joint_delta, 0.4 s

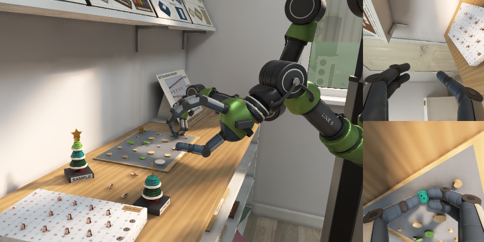R joints 33 7 92 0 -54 -163, 530 -483 816, 20 10 -97, -69 73 -6, 12, tips 0 -15 129, 12 15 131, -12 14 130. L joints 15 -16 144 0 -85 0, 506 336 1093, 96 26 -13, -13 -3 -99, 53, tips 0 35 145, 12 -35 146, -12 -35 146. Torso joints 641. Base. Camera 512 907 1265, -1 -96 -26, -100 0 4

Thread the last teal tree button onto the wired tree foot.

R412526519347379569488t500505498i500497499m500498499 L501500500500500500501t500500500i500500500m500500500 B500500500
